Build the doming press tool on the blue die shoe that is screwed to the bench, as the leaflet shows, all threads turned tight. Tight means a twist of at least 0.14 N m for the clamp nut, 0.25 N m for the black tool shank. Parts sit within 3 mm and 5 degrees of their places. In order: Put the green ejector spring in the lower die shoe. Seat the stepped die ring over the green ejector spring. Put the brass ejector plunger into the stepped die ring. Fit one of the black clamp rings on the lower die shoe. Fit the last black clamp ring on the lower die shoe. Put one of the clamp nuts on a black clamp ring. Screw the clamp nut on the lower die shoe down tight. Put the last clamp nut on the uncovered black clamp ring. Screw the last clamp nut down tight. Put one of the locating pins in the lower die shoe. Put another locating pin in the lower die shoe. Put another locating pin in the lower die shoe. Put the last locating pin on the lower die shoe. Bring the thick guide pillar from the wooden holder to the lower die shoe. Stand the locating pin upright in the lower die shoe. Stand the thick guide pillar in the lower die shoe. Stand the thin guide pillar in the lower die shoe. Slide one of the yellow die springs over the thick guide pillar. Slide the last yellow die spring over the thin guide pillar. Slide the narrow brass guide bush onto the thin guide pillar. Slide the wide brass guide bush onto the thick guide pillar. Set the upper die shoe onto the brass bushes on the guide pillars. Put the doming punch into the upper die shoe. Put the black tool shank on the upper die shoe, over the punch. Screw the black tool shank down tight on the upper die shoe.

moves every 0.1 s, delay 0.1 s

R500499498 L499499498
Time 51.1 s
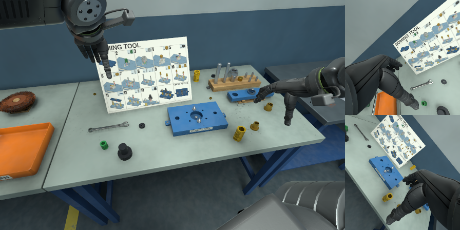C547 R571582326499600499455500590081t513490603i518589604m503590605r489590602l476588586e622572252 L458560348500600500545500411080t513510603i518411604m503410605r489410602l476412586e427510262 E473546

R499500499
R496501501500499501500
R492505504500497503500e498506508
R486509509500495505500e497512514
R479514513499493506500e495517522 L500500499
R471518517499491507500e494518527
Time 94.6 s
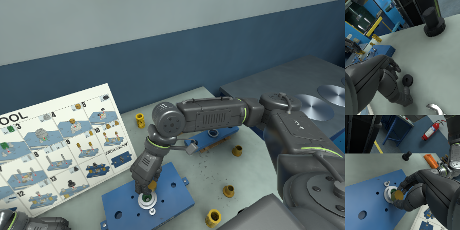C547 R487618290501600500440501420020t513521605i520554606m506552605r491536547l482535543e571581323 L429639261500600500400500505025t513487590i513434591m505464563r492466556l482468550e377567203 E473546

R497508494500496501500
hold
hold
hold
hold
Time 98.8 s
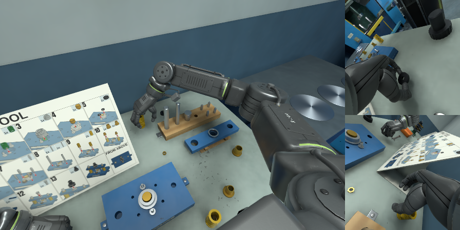C547 R479618351500600499410500456041t513513604i520566606m505566605r491534556l482533550e562576327 L434636262500600500400500502012t514479590i514444591m505463554r492467549l482467544e377567205 E473546

R525502565501518500500 L563480519500493500500
R530505561501517500500 L564480519500493500500
R529519551502518500500 L565480519500493499500
R524533540502517500500 L565480519501493499500r499499499l500499499
R516541525502514499500 L565480518501493499500
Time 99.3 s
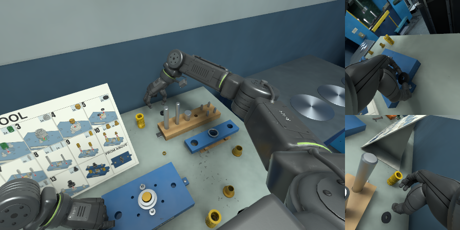C547 R489620377499600499402499478041t513513604i520566606m505566605r491534556l482532550e557574328 L458628269499600499400499493013t514479590i514444591m505462553r492466548l482466543e379568225 E473546

R509539513501510499500 L564481518501493499500
R503527504 L562489518501492499500e533504561
L556499516501492499500e535509553
L541512511501493499500e527515535
L524520505
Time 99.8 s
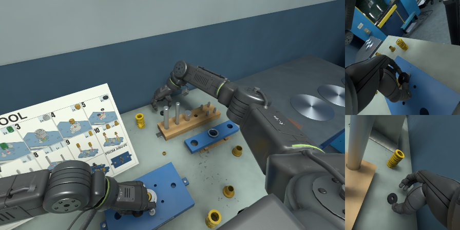C547 R493633383500600499400500491041t513513604i520566606m505566605r491534556l482532550e555579326 L482623276499600500401499483013t514479591i514444591m505462553r491465547l482465542e391570250 E473546

L510518501
hold
R500499498 L500504499500499500500
L500501499500499500500
hold
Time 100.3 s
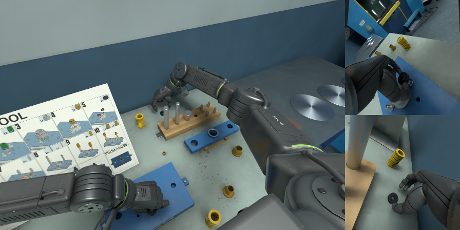C547 R493634383500600500400500492041t513513604i520566606m505566605r491534556l482532550e555580326 L489628278500600500402500480013t514479591i514444591m505462553r491465547l482465542e395575254 E473546

hold
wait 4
R499499498
hold
hold
L499500500
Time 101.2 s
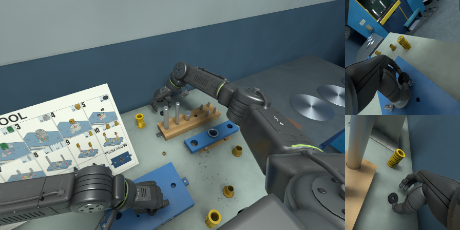C547 R493634383500600500400500492041t513513604i520566606m505566605r491534556l482532550e555580326 L489628278500600500402500479013t514479591i514444591m505462553r491465547l482465542e395575254 E473546

L498500500
L498501500
L499503499
L500505498
L500508498
